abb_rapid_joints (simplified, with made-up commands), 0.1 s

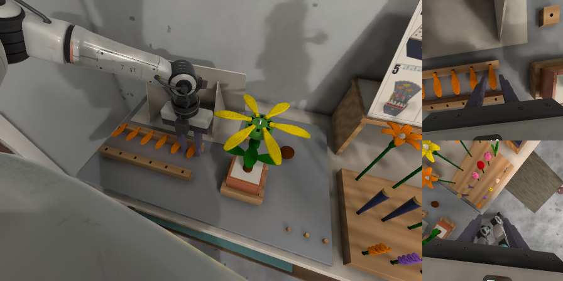R joints 133 68 -104 120 -63 104 104, 335 -300 1103, 0 0 -100, -77 -64 0, 63. L joints 99 51 -123 103 -90 64 61, 444 274 825, 0 0 -100, 17 -98 0, 38. Torso joints 366. Base. Head 28 50. Camera 138 37 1331, 56 30 -77, 47 -88 0
T_ROB_R: MoveAbsJ [133.3,68.2,-104.4,120.4,-62.9,104.4,103.8], v10, fine, tool0;
T_ROB_R: g_MoveTo 63.1;
T_ROB_L: MoveAbsJ [99.5,50.7,-122.7,103.4,-89.7,64.1,60.8], v10, fine, tool0;
T_ROB_L: g_MoveTo 38.4;
Set_torso [366.4];
Set_base [0.0,0.0,0.0];
Set_head [28.4,50.3];

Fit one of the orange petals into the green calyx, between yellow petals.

T_ROB_L: MoveAbsJ [99.5,50.7,-122.6,103.5,-89.7,64.1,60.9], v10, fine, tool0;
T_ROB_L: g_MoveTo 0.4;
